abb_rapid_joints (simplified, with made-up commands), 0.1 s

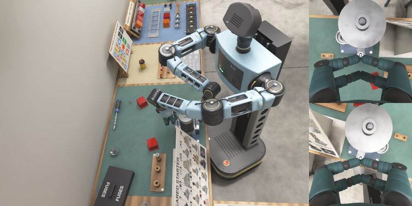R joints 94 4 -101 118 -106 90 38, 324 41 954, 30 -7 -95, -22 -97 0, 0, tips 19 -8 110, 19 8 110, -19 5 107, -19 -4 106. L joints 94 -3 -106 61 -68 93 123, 450 -24 953, -28 14 -95, 47 88 0, 0, tips 19 8 109, 19 -8 109, -19 -4 107, -19 5 107. Torso joints 723. Base. Camera 696 677 2124, -14 -59 -80, -89 42 -16
T_ROB_R: MoveAbsJ [94.0,4.3,-101.0,117.8,-106.1,89.8,37.8], v10, fine, tool0;
T_ROB_R: g_MoveTo 0.0;
T_ROB_R: Set_thumb [18.6,-7.7,109.5];
T_ROB_R: Set_index [18.6,8.3,110.0];
T_ROB_R: Set_middle [-18.6,5.0,106.8];
T_ROB_R: Set_ring [-18.6,-4.1,106.3];
T_ROB_L: MoveAbsJ [94.2,-3.2,-106.3,60.5,-68.0,92.8,123.0], v10, fine, tool0;
T_ROB_L: g_MoveTo 0.4;
T_ROB_L: Set_thumb [18.6,8.5,109.4];
T_ROB_L: Set_index [18.6,-8.2,109.3];
T_ROB_L: Set_middle [-18.6,-4.3,107.5];
T_ROB_L: Set_ring [-18.6,4.8,107.1];
Set_torso [722.7];
Set_base [0.0,0.0,0.0];

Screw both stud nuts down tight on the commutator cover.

T_ROB_R: MoveAbsJ [93.8,3.6,-100.7,116.7,-105.5,90.7,40.1], v50, fine, tool0;
T_ROB_R: Set_thumb [18.6,7.1,94.8];
T_ROB_R: Set_index [18.6,-13.6,86.1];
T_ROB_R: Set_middle [-18.6,-12.5,88.2];
T_ROB_R: Set_ring [-18.6,13.1,87.8];
T_ROB_L: MoveAbsJ [94.2,-3.0,-106.3,60.9,-68.2,92.6,123.0], v20, fine, tool0;
T_ROB_L: g_MoveTo 0.0;
T_ROB_L: Set_thumb [18.6,-7.6,93.5];
T_ROB_L: Set_index [18.6,12.8,87.3];
T_ROB_L: Set_middle [-18.6,13.6,87.6];
T_ROB_L: Set_ring [-18.6,-13.1,88.3];
Set_base [0.1,0.0,0.0];
